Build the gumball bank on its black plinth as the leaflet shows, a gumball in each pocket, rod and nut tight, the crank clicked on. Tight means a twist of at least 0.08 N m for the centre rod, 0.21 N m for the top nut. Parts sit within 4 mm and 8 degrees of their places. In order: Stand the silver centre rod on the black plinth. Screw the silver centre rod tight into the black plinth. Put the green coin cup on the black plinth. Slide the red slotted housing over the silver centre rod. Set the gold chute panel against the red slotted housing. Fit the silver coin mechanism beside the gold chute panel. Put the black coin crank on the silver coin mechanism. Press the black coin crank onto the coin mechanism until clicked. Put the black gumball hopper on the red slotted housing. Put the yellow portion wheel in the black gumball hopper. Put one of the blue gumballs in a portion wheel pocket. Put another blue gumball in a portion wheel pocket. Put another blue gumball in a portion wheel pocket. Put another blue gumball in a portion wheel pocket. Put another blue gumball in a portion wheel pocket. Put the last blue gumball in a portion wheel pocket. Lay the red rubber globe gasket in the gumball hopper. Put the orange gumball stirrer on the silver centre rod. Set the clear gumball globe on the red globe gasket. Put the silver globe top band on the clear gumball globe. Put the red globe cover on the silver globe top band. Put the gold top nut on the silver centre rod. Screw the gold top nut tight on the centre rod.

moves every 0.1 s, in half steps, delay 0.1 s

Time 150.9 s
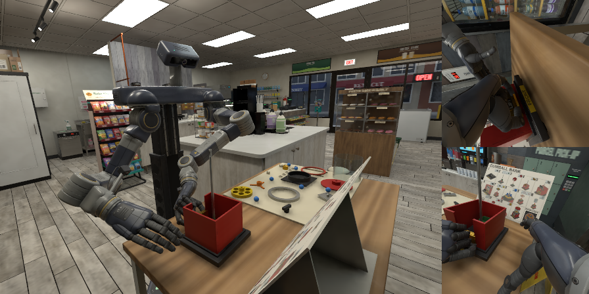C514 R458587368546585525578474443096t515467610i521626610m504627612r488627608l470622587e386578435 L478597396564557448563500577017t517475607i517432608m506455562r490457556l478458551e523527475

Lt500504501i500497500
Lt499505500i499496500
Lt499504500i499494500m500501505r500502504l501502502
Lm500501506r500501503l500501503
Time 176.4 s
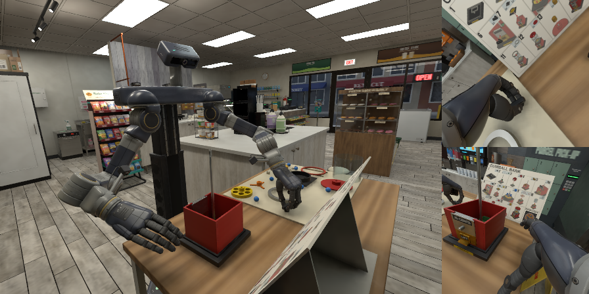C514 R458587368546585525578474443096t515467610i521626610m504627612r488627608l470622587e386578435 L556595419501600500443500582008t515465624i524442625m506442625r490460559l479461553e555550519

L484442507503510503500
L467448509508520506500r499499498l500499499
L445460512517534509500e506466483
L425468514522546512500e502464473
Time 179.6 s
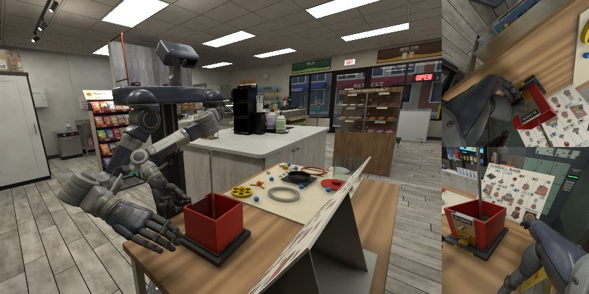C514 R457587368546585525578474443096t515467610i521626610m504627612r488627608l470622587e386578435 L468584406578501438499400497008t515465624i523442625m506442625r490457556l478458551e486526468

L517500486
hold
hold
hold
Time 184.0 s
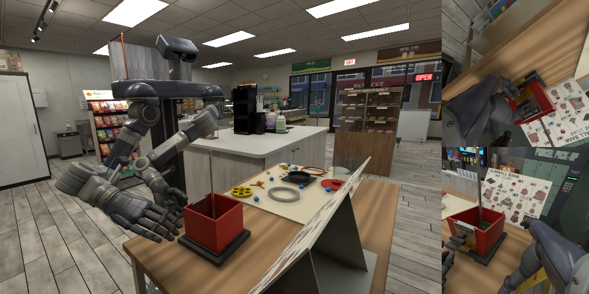C514 R457578368546585525578474443096t515467610i521626610m504627612r488627608l470622587e386569435 L467585406577490437495401509026t515474624i524433625m506433625r490460566l479460559e481525470

R501458504e501458499 L500500503e484488510
R501458504e500458497 Le483488511
R500458503e500458497 L501500504e483486511
R500458503e500458497 Le481486512
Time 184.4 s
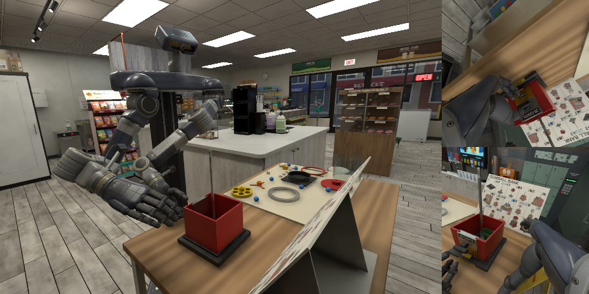C514 R458569368546585525578474443096t515467610i521626610m504627612r488627608l470622587e386560435 L467585405577490437495401509026t515474624i524433625m506433625r490460566l479461559e477522472

R500460503e500460497 Le481488512
R500464503e500464497 Le481490512
R500468503e500468497 Le484492512
R500472503e501474499 L500498503e484494512
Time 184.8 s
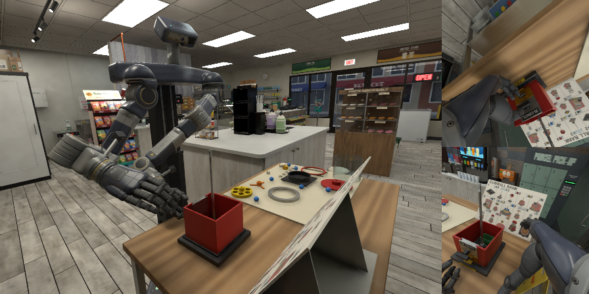C514 R458562368546585525578474443096t515467610i521626610m504627612r488627608l470622587e386552435 L467585406577490437495401509026t515474624i524433625m506433625r490460566l479460559e474519475

R500478503e501478499 L500496503e487494510
R500484503e500484497 Le490496507
R500490503e499490499
hold
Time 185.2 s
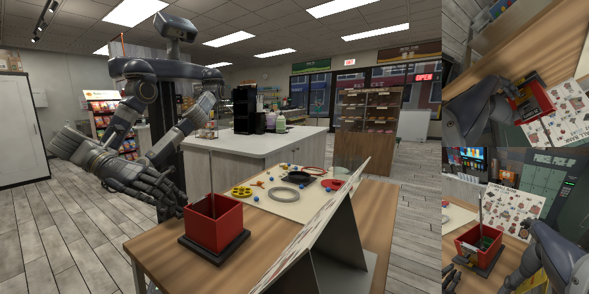C514 R458558368546585525578474443096t515467610i521626610m504627612r488627608l470622587e386549435 L467585406577490437495401509026t515474624i524433625m506433625r490460566l479461559e472518476

hold
hold
R500496506
hold
L501494504501496504500t500508500i500492500m500492500
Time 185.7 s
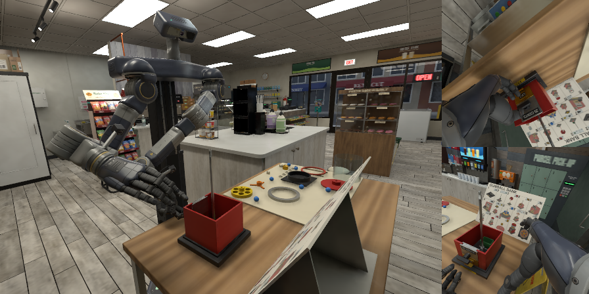C514 R458558368546585525578474443096t515467610i521626610m504627612r488627608l470622587e386549435 L467585406577490437495401509026t515474624i524433625m506433625r490460566l479460559e472518476

R500498503 L501486507504486510500t500516500i500484500m500484500
L504476510508476517500t500516500i500484500m500484500
L507466513508468526500
L511460514508460531500
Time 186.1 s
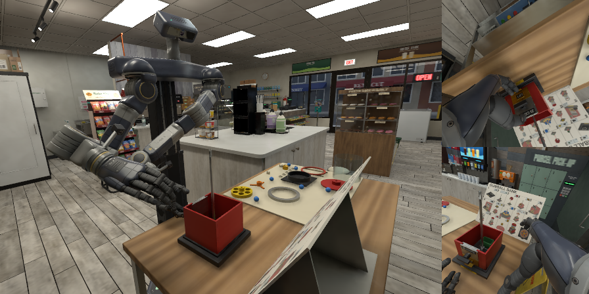C514 R457558368546585525578474443096t515467610i521626610m504627612r488627608l470622587e386549435 L468581407587504450507400504059t515490624i524416625m506416625r490460566l479461559e474514474

L512456516508458534500
L512456516505456537500
L514456514502456537500
L514456514498456535500
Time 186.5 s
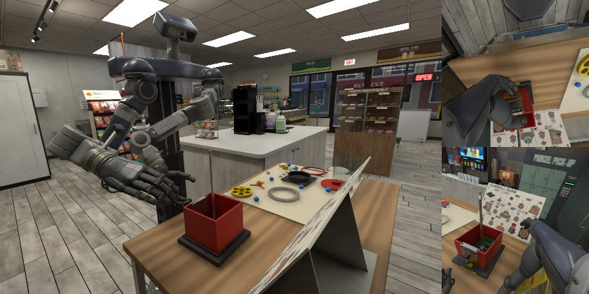C514 R458558368546585525578474443096t515467610i521626610m504627612r488627608l470622587e386549435 L471573411593531481533406507062t515492624i524415625m506415625r490460566l479461559e483507470

L514458514497456534500
L514462514494456534500e554474492
L513466510490454532500
L511468506488454531500
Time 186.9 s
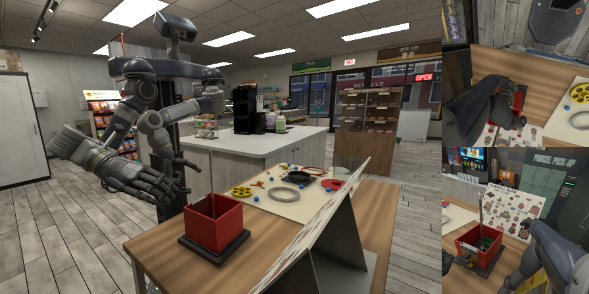C514 R458558368546585525578474443096t515467610i521626610m504627612r488627608l470622587e386549436 L474566414583554510551418526062t515492624i524415625m506415625r490460566l479461559e496502469

L510474504487454529500
L507478502484454529500
L504482499481454527500
L501486496481454524500
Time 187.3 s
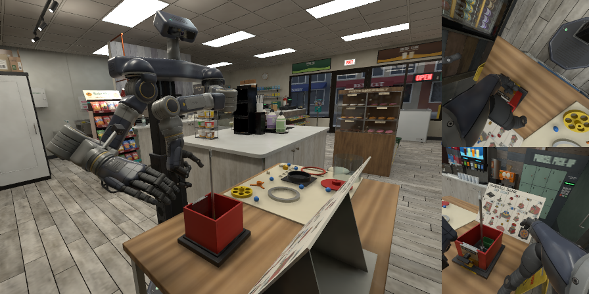C514 R458558368546585525578474443096t515467610i521626610m504627612r488627608l470622587e386549436 L474562415562573528553435554062t515492624i524415625m506415625r490460566l479461559e509502471

L499490493481452521500e535502510
L499494490480452519500e532504510
L496500487478452518500e527510510
L492504486477450517500e520512509
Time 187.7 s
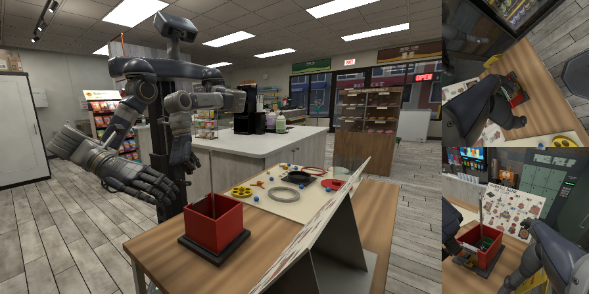C514 R458558368546585525578474443096t515467610i521626610m504627612r488627608l470622587e386549435 L473561412538586534537453580062t515492624i524415625m506415625r490460566l479461559e516503474

L492504486477450514500
L493504484477450511500
L496506484477450511500
L500506486477448508500
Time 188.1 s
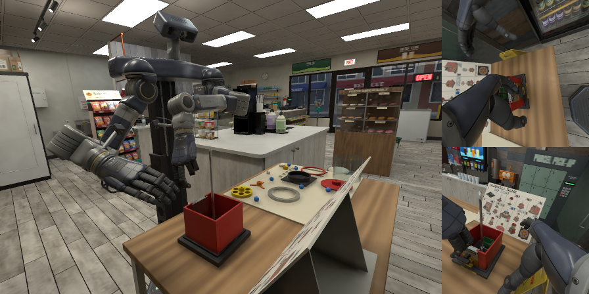C514 R458558368546585525578474443096t515467610i521626610m504627612r488627608l470622587e386549435 L471563408517594528506471595062t515492624i524415625m506415625r490460566l479461559e519506475

L503506486477448505500
L506506486477448505500e497504500
L512508486479448504500
L514508486479448501500
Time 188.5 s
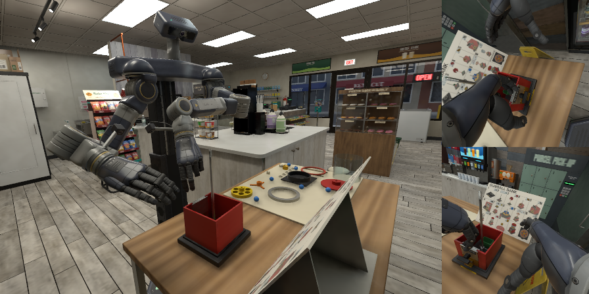C514 R458558368546585525578474443096t515467610i521626610m504627612r488627608l470622587e386549435 L472565403504599516469486594062t515492624i524415625m506415625r490460566l479461559e519508476

L519510488479448498500
L520508486479448498500
L519508488480450497500
L517514489483456494500e466502491
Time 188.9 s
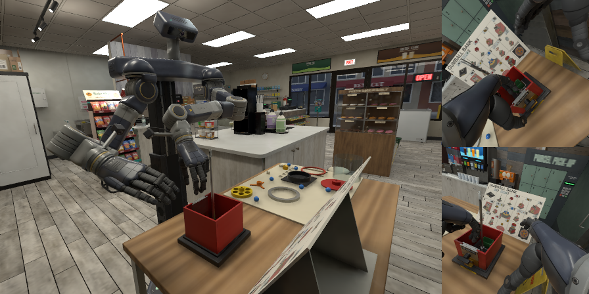C514 R458558368546585525578474443096t515467610i521626610m504627612r488627608l470622587e386549435 L476567399502600501435501576062t515492624i524415625m506415625r490460566l479461559e514511475

L513526493489468494500
L507536496492480497500
L501546501496490499500
L501548504
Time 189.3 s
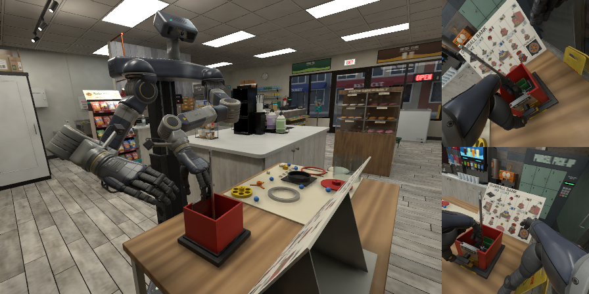C514 R457558368546585525578474443096t515467610i521626610m504627612r488627608l470622587e386549435 L478575397505600496422507563062t515492624i524415625m506415625r490460566l479461559e508514474

L501546504
L500538503
L500518503
hold
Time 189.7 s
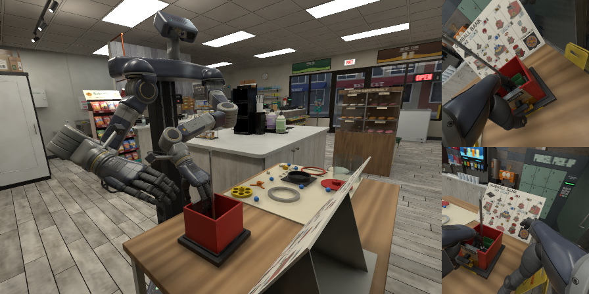C514 R458558368546585525578474443096t515467610i521626610m504627612r488627608l470622587e386549435 L478583397506600495422507563062t515492624i524415625m506415625r490460566l479461559e506517475

L499500504r500500501
hold
Lt500494500i500506500m500505500
L499500501
Lt500495500i500506500m500505500
L497500503501502501500t500496500i500505500m500504500
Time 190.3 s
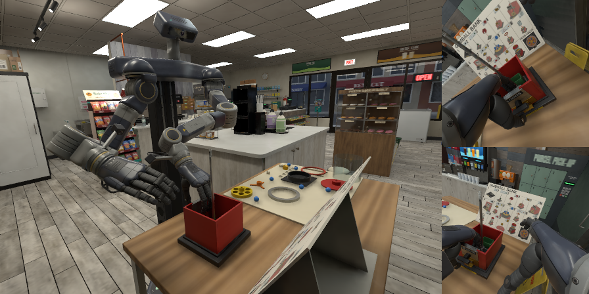C514 R458558368546585525578474443096t515467610i521626610m504627612r488627608l470622587e386549435 L478583397506600496422507563052t515487624i524421625m506419625r490460566l479461559e505517475

Lt500496500i500504500m500504500
Lt500496500i500504500m500504500
L500500503499500501500t500496500i500504500m500504500
Lt500496500m500504500
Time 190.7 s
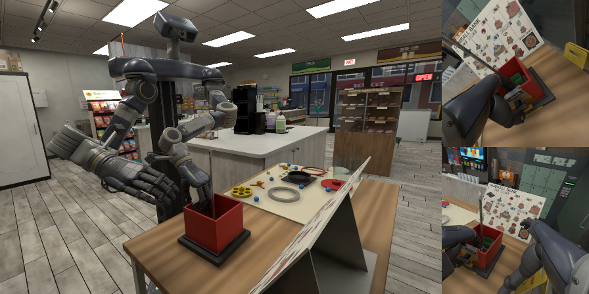C514 R458558368546585525578474443096t515467610i521626610m504627612r488627608l470622587e386549435 L478583397505600496423507563043t515483624i524426625m506424625r490460566l479461559e506517475

Lt500501500i500504500m500504500
L500500503m500504500
Li500503500m500504500
Li500503500m500504500
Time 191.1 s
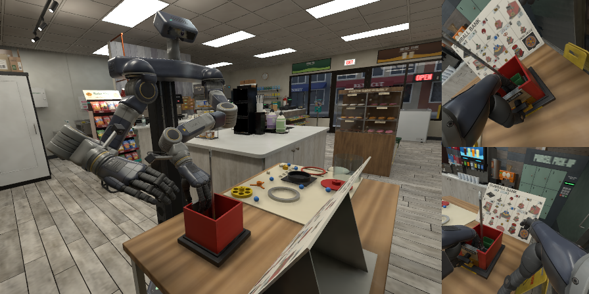C514 R458558368546585525578474443096t515467610i521626610m504627612r488627608l470622587e386549435 L478583397505600496423507563038t515483624i524430625m506430625r490460566l479461559e506517475

Li500499500m500501500
Lt501492499i500502500m500502499r500500499
Lt502479496i499508498m500508497r500500497l500500498
Lt503468491i498514496m500514495
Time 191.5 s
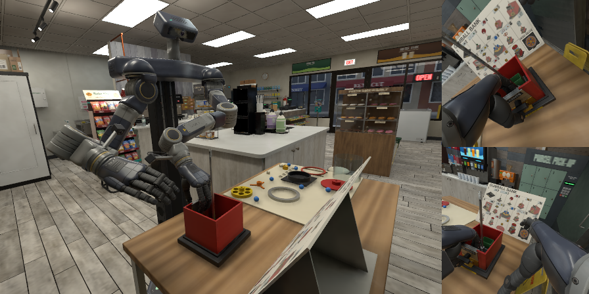C514 R458558368546585525578474443096t515467610i521626610m504627612r488627608l470622587e386549435 L478583397505600496423507563035t515480624i524431625m506431625r490460565l479460559e506517475

Lt503465489i498517495m499517494r500500497l500500497
Lt503465488i498518495m499518493r500500497
Lt503465488i498518495m499518493r500500497l501499498
Lr500500497l501499498
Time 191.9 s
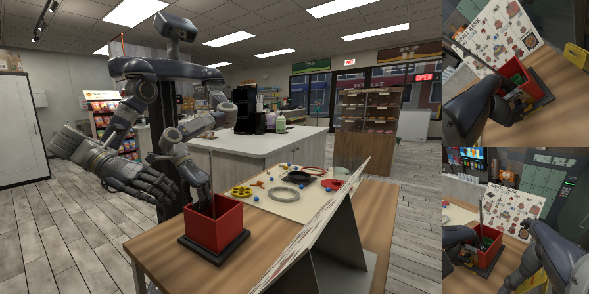C514 R458558368546585525578474443096t515467610i521626610m504627612r488627608l470622587e386549435 L478583397505600496423506563032t515478624i523432625m506432625r490460561l479460555e506517475

Lr500500497l500499498
Ll500500498
Lr500499497l500500498
Ll500499498
Lt502476494i499512497m500512496r500500499l500500499
Lt500494499i500503499m500503499r500501501l500500501
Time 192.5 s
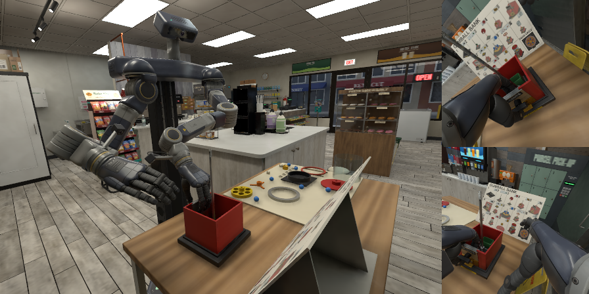C514 R458558368546585525578474443096t515467610i521626610m504627612r488627608l470622587e386549435 L478583397505600496423506563032t515478624i523432625m506432625r490459557l478459552e506517475

Lt500501500i500499500m500499500
Lt500502500i500498500m500498500
Lt500503500i500497500m500497500
Lt500504500i500495500m500495500r500500501l500501501
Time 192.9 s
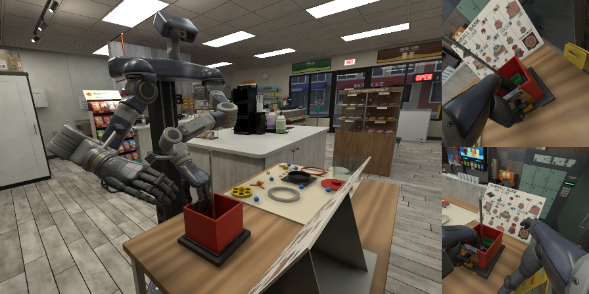C514 R458558368546585525578474443096t515467610i521626610m504627612r488627608l470622587e386549435 L478583397505600496423506563038t515481624i523429625m506429625r490460558l478459553e506517475

Lt500508500i500490500m500490500r500500504l500500502
Lt500506500r500500505l500500503
Ll500500503
Lr499500505
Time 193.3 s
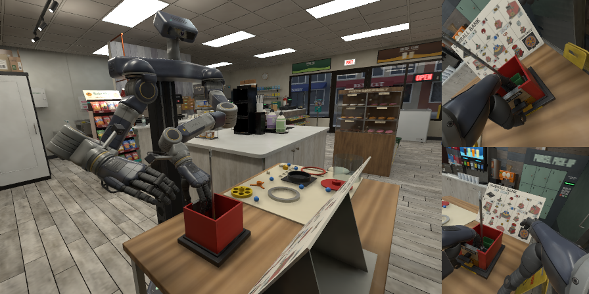C514 R458558368546585525578474443096t515467610i521626610m504627612r488627608l470622587e386549435 L478583397505600496423507563054t514488624i523419625m506419625r491460563l478460556e506517475

L500494503t501500500r499500505l501501503
L500478503r499499506
L500464503r500499502e507480493
L500460503r500500499
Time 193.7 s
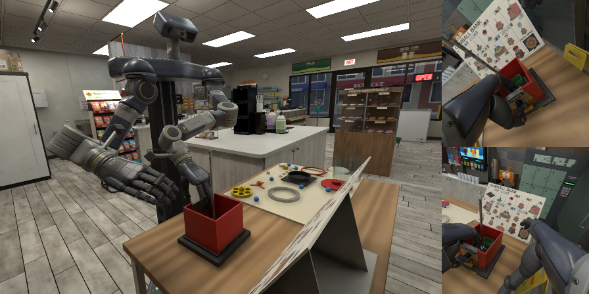C514 R458558368546585525578474443096t515467610i521626610m504627612r488627608l470622587e386549435 L478579397505600496423506563054t515488624i523419625m506419625r490460569l479460559e507515474

L501464504
L501478504r500500498
hold
hold
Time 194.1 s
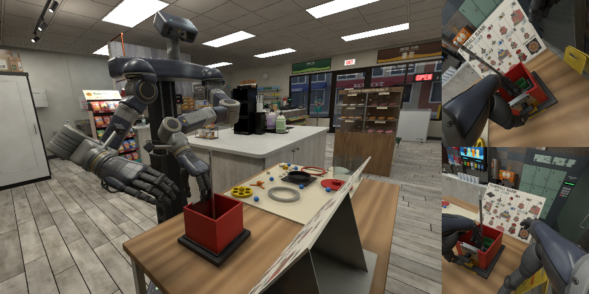C514 R458558368546585525578474443096t515467610i521626610m504627612r488627608l470622587e386549435 L478574397505600496423506563054t515488624i523419625m506419625r490460567l479460559e508513474

L500474503
L500446503
L504430513497500500500
L512432527494502503500e540476503
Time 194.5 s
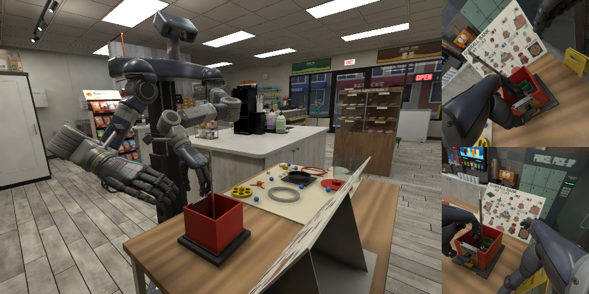C514 R457558368546585525578474443096t515467610i521626610m504627612r488627608l470622587e386549435 L478564398505600495423507563054t515488624i523419625m506419625r490460566l479460559e511510474

L529468553490506507500e576498527
L540508573487508507500e591526548
R501498504500500500500 L529516556491504506500e559526538
L510506521e518508513
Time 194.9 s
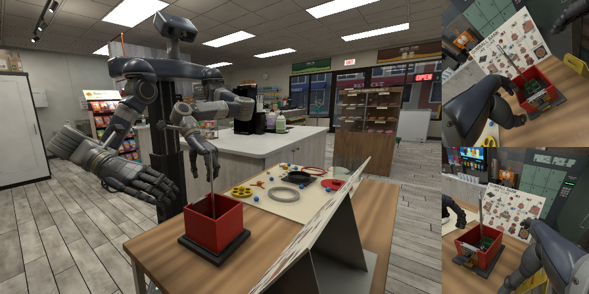C514 R458558368546585525578474443096t515467610i521626610m504627612r488627608l470622587e386549435 L484562409500599487425509566054t515488624i523419625m506419625r490460566l479460559e527512481

hold
hold
hold
hold
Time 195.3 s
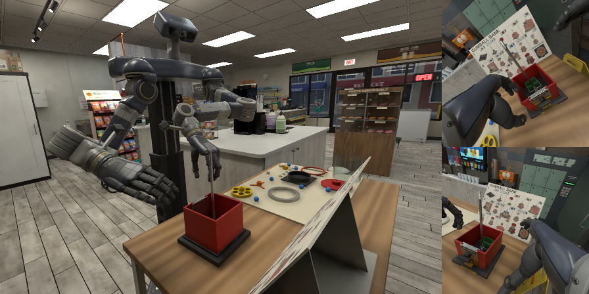C514 R457558367547585525578474443096t515467610i521626610m504627612r488627608l470622587e386549435 L484562409500599487425508566054t515488624i523419625m506419625r490460566l479460559e527512481

Lt500501500i500497500m501499500
Lt500512501i500484498m500491500r500501504l500501502
Lt500530496i499468492m500476496r499491528l500500517
Lt500540486i498461486m498461488r496455547l497481540
